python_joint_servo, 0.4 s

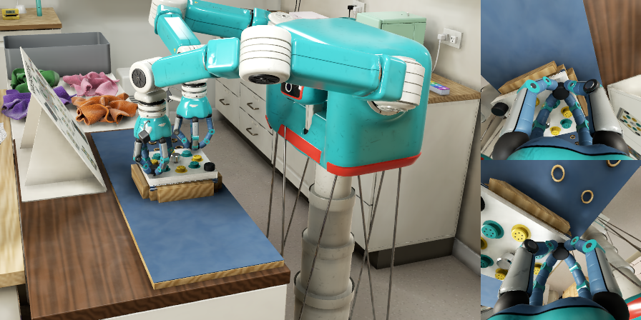R joints 97 42 -87 115 97 -76 -73, 364 -82 86, 0 0 -100, -96 27 0, 18, tips 0 -16 122, 16 0 122, 0 16 122, -16 0 122. L joints 107 26 -101 74 -65 71 80, 502 38 91, -1 -1 -100, 95 31 -1, 18, tips 0 16 122, 16 0 122, 0 -16 122, -16 0 122. Torso joints 447. Base. Camera 847 1300 656, -37 -84 -39, -92 39 3
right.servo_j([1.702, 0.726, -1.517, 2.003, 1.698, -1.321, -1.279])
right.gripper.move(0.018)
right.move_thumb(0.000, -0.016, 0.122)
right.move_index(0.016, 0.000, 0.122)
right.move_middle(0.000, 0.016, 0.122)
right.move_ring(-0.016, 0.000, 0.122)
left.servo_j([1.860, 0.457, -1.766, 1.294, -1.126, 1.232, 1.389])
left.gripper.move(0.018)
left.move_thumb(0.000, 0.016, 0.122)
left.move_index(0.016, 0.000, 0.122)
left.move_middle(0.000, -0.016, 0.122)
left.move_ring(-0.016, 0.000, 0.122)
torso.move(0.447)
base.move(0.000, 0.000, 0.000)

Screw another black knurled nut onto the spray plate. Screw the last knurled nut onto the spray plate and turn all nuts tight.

right.servo_j([1.702, 0.717, -1.535, 1.993, 1.697, -1.309, -0.903])
right.gripper.move(0.003)
right.move_thumb(0.000, -0.002, 0.115)
right.move_index(-0.001, -0.001, 0.111)
right.move_middle(0.000, -0.004, 0.111)
right.move_ring(0.002, -0.001, 0.112)
left.servo_j([1.827, 0.456, -1.737, 1.292, -1.166, 1.245, 1.007])
left.gripper.move(0.003)
left.move_thumb(0.000, 0.005, 0.116)
left.move_index(0.000, 0.000, 0.113)
left.move_middle(0.000, 0.000, 0.114)
left.move_ring(0.001, 0.000, 0.113)
torso.move(0.449)
